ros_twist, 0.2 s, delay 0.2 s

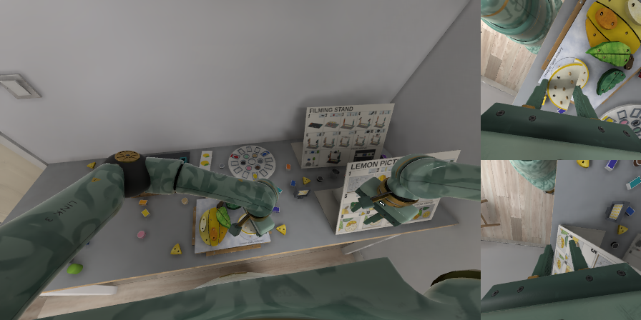R 243 -401 192, 0 0 -100, 93 36 0, 32. L 286 -86 103, 0 0 -100, 94 34 0, 49. Base. Head -8 50. Camera 113 -12 668, 64 -9 -77, -14 -99 0

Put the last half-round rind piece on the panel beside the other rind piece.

right_twist: {linear: {x: 0.000, y: 0.000, z: 0.000}, angular: {x: 0.00, y: 0.00, z: 0.00}}
right_gripper: {position: 0.032}
left_twist: {linear: {x: 0.009, y: 0.003, z: -0.076}, angular: {x: 0.00, y: 0.00, z: 0.00}}
left_gripper: {position: 0.037}
cmd_vel: {linear: {x: 0.000, y: 0.000}, angular: {z: 0.00}}
head: {pan: 0.00, tilt: 0.00}
